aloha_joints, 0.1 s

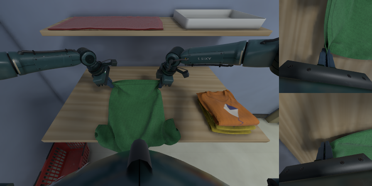R joints 102 27 -117 83 -84 55 -36, 575 -117 854, 25 14 -96, -97 0 -25, 3. L joints 95 39 -107 85 98 -55 -48, 572 156 860, 24 -29 -93, -97 1 -25, 3. Torso joints 328. Base. Head 0 45. Camera 110 0 1259, 71 0 -71, 0 -100 0
[1.666, 0.677, -1.876, 1.489, 1.708, -0.955, -0.845, 0.02, 1.773, 0.472, -2.044, 1.451, -1.468, 0.958, -0.631, 0.02, 0.328, 0.000, 0.000, 0.000, 0.000, 0.786]

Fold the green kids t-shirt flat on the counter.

[1.622, 0.630, -1.860, 1.383, 1.739, -0.963, -0.910, 0.00, 1.723, 0.436, -2.030, 1.347, -1.435, 0.963, -0.711, 0.02, 0.328, 0.000, 0.000, 0.000, 0.000, 0.785]
